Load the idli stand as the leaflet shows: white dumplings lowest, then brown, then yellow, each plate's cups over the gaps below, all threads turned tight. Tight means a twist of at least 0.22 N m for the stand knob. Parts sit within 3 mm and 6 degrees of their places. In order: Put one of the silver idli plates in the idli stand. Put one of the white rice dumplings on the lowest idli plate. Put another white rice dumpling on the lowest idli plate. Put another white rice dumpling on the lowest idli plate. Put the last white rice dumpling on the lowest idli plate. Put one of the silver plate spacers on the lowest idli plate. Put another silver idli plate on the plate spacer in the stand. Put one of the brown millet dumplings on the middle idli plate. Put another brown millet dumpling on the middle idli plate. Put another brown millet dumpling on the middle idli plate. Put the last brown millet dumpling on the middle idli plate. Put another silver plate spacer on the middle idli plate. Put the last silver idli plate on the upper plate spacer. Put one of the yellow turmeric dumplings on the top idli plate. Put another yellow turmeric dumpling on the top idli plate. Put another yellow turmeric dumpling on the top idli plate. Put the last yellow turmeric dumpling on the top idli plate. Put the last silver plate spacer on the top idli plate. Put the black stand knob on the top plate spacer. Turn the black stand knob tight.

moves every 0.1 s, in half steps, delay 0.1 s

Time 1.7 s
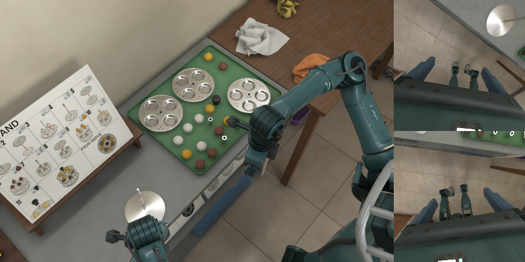C559 R541741364501600500538500593110e598697413 L475755305499600501538500593110e512714241

R500482500e500472503 L500482500e499474498
R500494500 L500494500
hold
hold
hold
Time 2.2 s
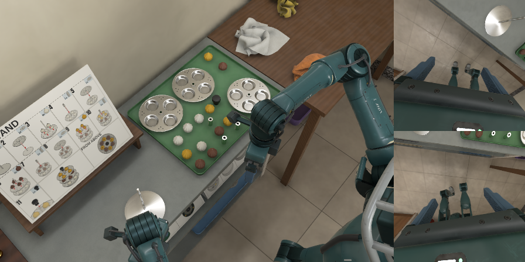C559 R541737364501600500538500593110e597692413 L475750305499600501538500593110e512708240

hold
B503498501
B513494505
B526487511
B539481516
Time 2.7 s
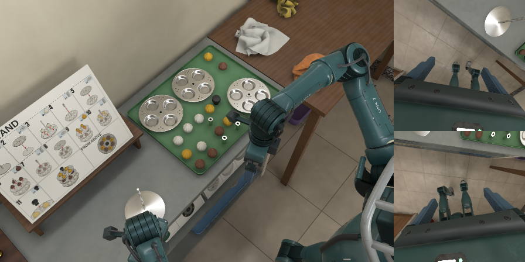C559 R540736365500600500537500593110e596692414 L475750306499600501537500593110e511708241

B549476519
B555473521
B555473522
B551475520
B542480517
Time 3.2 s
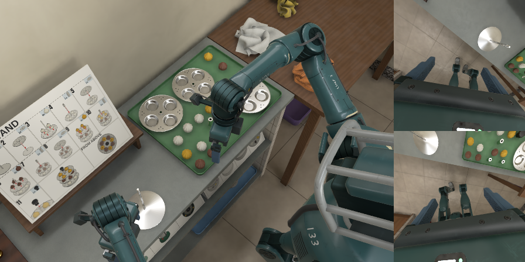C559 R516736380501600500531500595110e569692432 L455750317499600501531500595110e496708254

B531485512
B517492507
hold
hold
hold
